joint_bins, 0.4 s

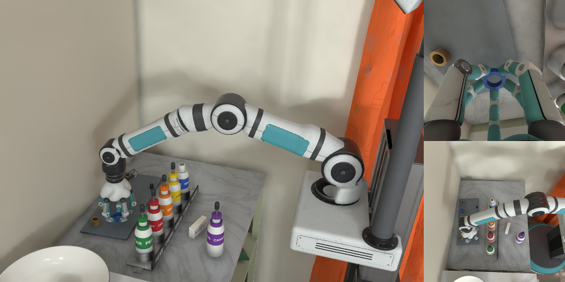R joints -7 64 56 0 59 -103, 761 83 55, 0 0 -100, -34 94 0, 33, tips 0 -25 146, 24 -8 146, 14 20 146, -14 20 146, -24 -8 146. Torso joints 757. Base. Camera 139 1166 995, 23 -85 -46, -96 -28 4

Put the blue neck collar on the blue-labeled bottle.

133 93 146 128 145 123 30 128 128 128 128 128 128 128 128 128 128 128 128 128 128 128 128 128 128 128
